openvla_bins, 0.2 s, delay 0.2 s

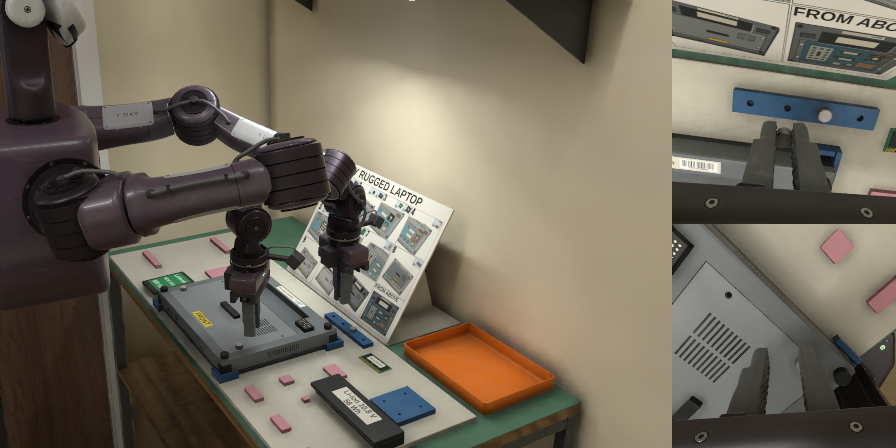R -156 189 1438, -1 93 37, -15 36 -92, 23. L 13 146 1574, -2 93 36, 57 31 -76, 12. Base. Camera 1564, 1 -93 -36

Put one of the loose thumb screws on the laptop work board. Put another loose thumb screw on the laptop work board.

123 128 126 129 136 130 53 128 136 132 128 128 128 0 128 128 128
